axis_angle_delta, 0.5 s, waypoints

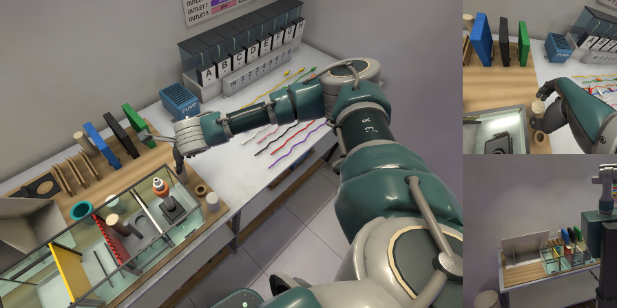R 528 -76 121, -7 30 -95, 93 -33 -17, 45, tips 15 17 124, 23 77 125, 6 77 125, -10 40 66, -21 39 60. Base. Head -28 54. Camera 118 -38 703, 51 -27 -82, -47 -88 0

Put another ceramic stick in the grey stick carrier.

position: 0.0 0.0 -0.2; rotation: 0.20 -0.88 -0.42 0.1; gripper: 3.5; thumb: 0.0 0.5 0.0; index: 0.0 -0.4 0.0; middle: 0.0 -0.5 0.0; ring: 0.0 0.0 0.0; little: 0.0 0.0 0.0
base: 0.0 0.0 0.0
